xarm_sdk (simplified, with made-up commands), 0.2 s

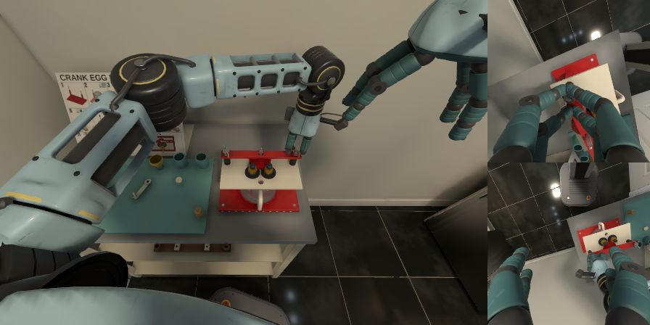R 403 -120 420, 0 0 -100, 0 100 0, 112, tips 19 -66 131, 19 66 131, -19 66 131, -19 -66 131. L 522 -8 188, 0 -1 -100, -100 10 0, 0, tips 20 2 130, 19 -8 132, -19 0 129, -19 10 132. Base. Camera 126 22 585, 60 19 -78, 30 -95 0
right.set_servo_cartesian([402.6, -119.6, 420.0, -180.0, -0.1, 180.0])
right.set_gripper_position(850)
right.move_thumb(18.6, -65.9, 131.2)
right.move_index(18.6, 65.7, 131.2)
right.move_middle(-18.6, 65.7, 131.2)
right.move_ring(-18.6, -65.7, 131.2)
left.set_servo_cartesian([521.8, -8.0, 188.4, -179.9, -0.5, -95.7])
left.set_gripper_position(0)
left.move_thumb(20.1, 1.6, 129.6)
left.move_index(18.6, -8.4, 131.7)
left.move_middle(-18.6, 0.3, 129.3)
left.move_ring(-18.6, 10.2, 132.4)
base.move(0.0, 0.0, 0.0)

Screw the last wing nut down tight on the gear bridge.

right.set_servo_cartesian([402.9, -119.6, 419.9, -179.9, -0.2, 180.0])
left.set_servo_cartesian([521.8, -8.1, 187.3, -180.0, -0.5, -89.9])
left.move_thumb(18.2, -6.3, 125.4)
left.move_index(18.6, 10.2, 122.7)
left.move_middle(-18.6, 12.4, 122.8)
left.move_ring(-18.6, -9.0, 122.9)
base.move(0.1, 0.1, 0.0)
